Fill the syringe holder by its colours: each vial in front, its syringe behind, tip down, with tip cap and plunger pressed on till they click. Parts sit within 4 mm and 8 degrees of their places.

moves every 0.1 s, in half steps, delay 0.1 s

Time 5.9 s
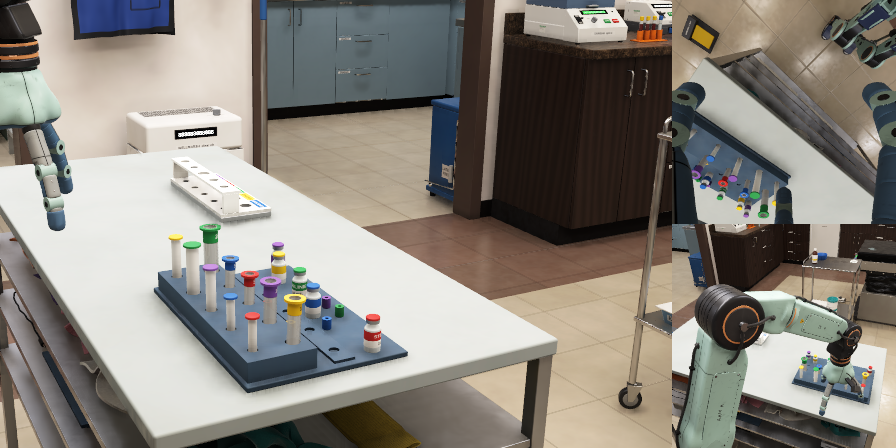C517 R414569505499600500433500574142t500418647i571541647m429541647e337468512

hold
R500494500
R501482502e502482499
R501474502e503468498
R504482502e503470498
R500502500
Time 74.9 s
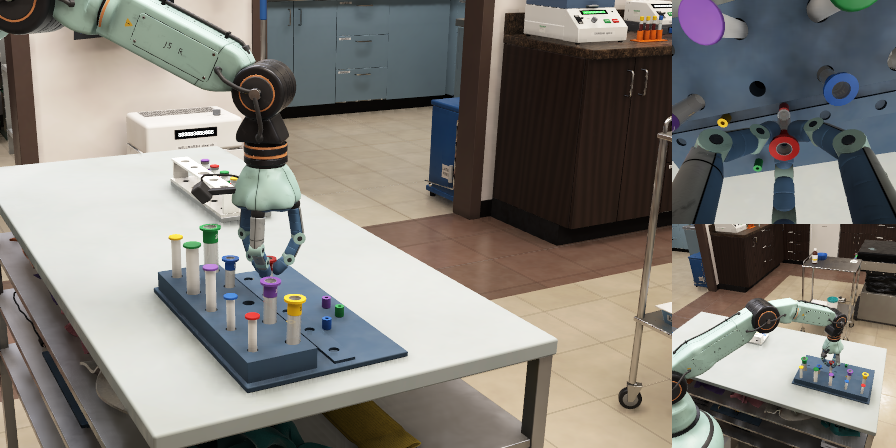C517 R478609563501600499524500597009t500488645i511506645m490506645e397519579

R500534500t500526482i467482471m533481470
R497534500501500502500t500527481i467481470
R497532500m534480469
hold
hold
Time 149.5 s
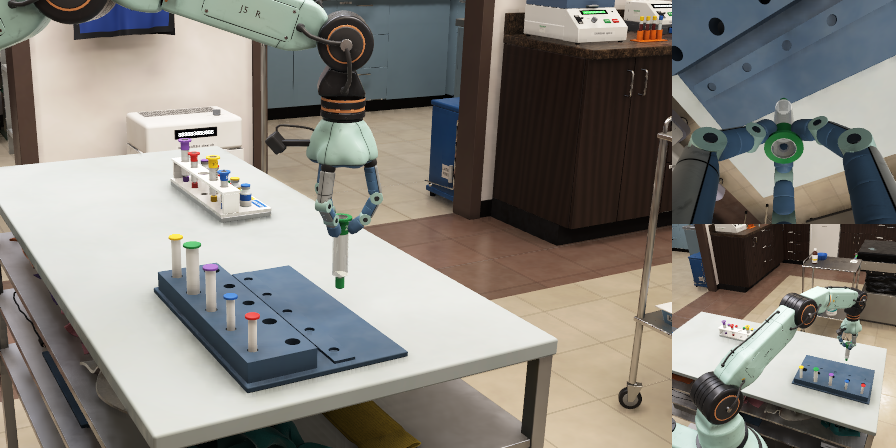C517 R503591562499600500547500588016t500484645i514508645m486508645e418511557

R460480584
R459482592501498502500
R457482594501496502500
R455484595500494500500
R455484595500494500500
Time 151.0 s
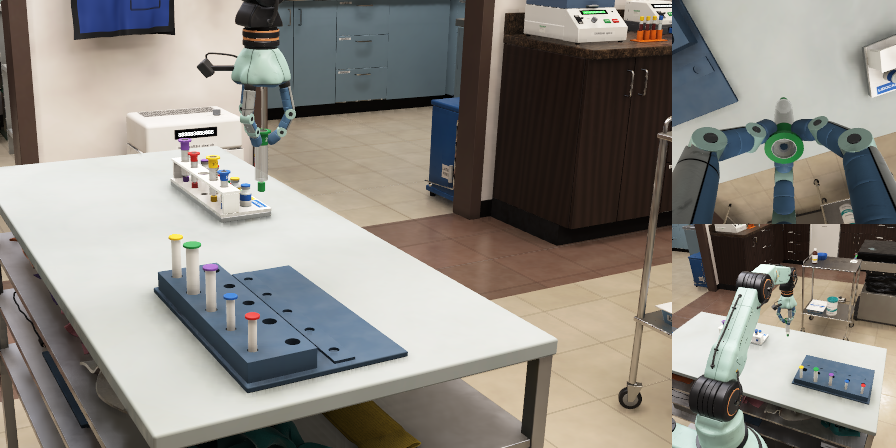C517 R469578638499600500538500592016t500484645i514508645m486508645e398497591

R457488596502496499500
R457488594501496502500
R459488592
R461488588502498499500
R467490569502496499500
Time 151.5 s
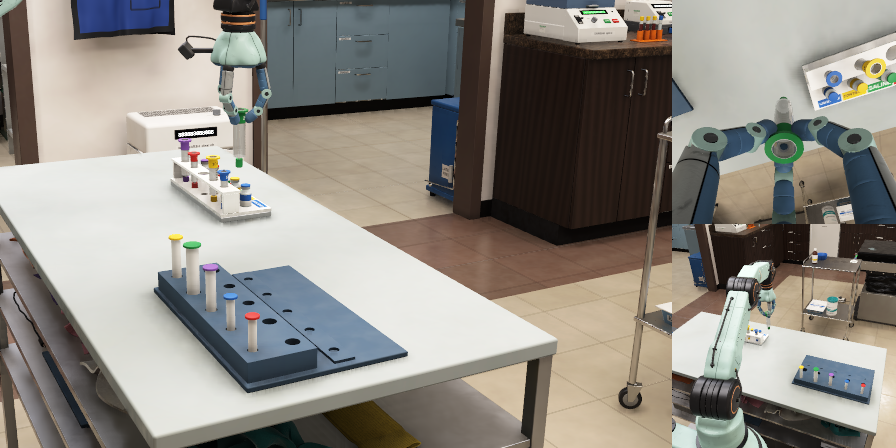C517 R457574664499600500535500594016t500484645i514508645m486508645e394505604

R479494545
R491498522
R498500507
hold
hold
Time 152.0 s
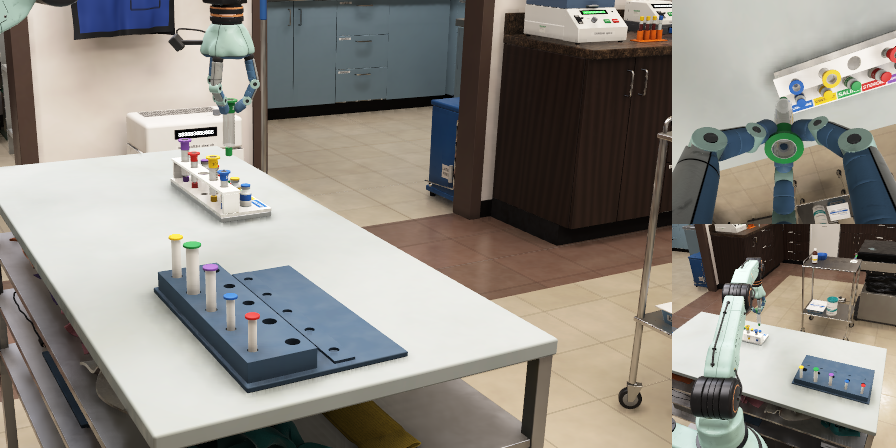C517 R452573675500600501534499594016t500484645i514508645m486508645e393511611

hold
B500504500
B500510500
B500517500
Rm516491490 B500524500
B500529500
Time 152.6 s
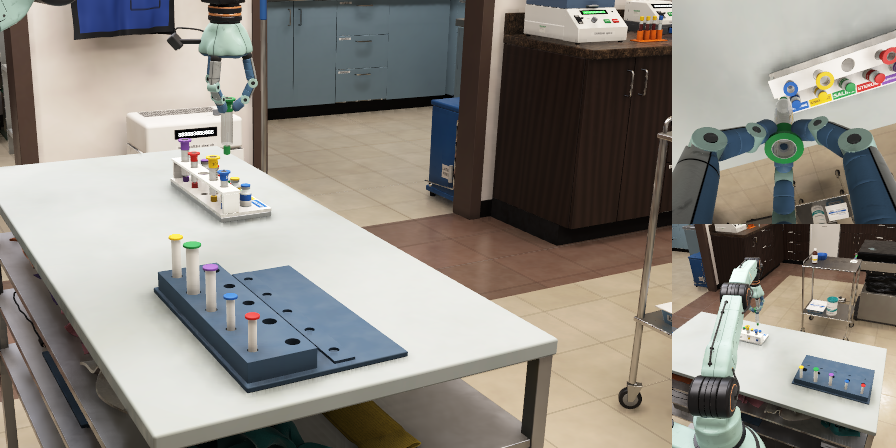C517 R450573678500600501534499594016t500484645i514508645m486508645e391511614

B500531499
B500532499
B500533500
B500532500
B499528500
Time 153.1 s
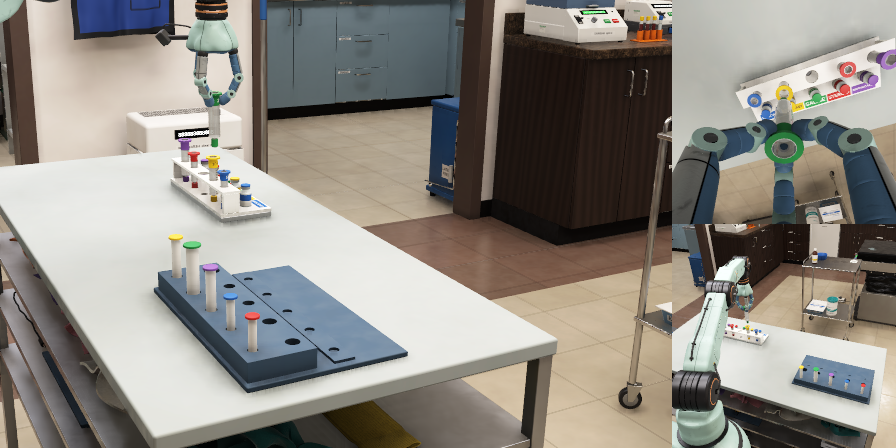C517 R442573693500600501534499594016t500484645i514508645m486508645e383511629

B499523500
B500518500
B500511499
B500504499
hold
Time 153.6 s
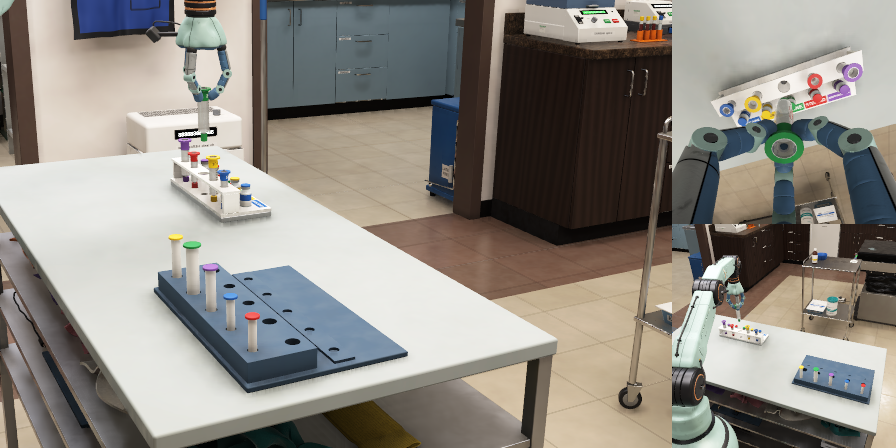C517 R436573704500600501534499594016t500484645i514508645m486508645e377511640

hold
hold
hold
hold
hold
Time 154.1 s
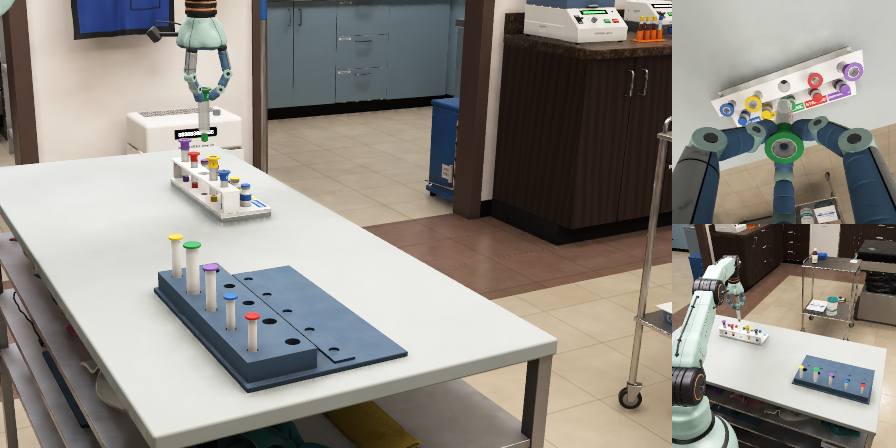C517 R437573703500600501534499594016t500484645i514508645m486508645e377511639

R498526501
R495552504t500513493i487491493
R495558504
R498548501
R500528500
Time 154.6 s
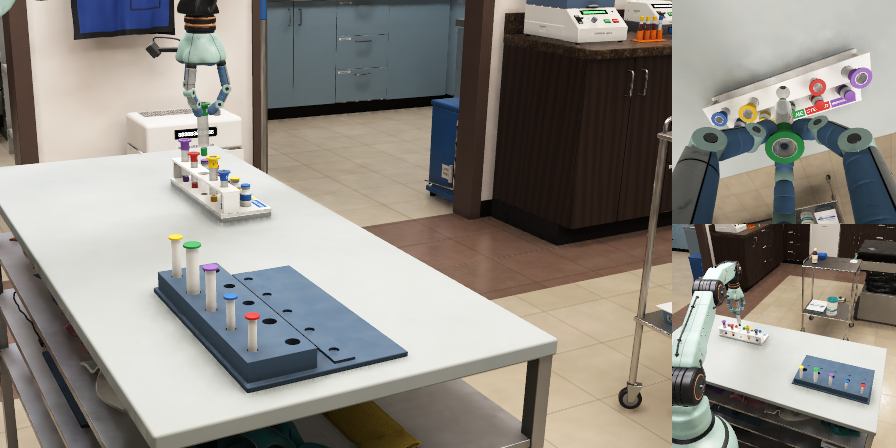C517 R436582704500600501534499594016t500484645i515508645m487508645e377512640

hold
R500500500i485492491m514491491
hold
R500504500
R502522499502500503500
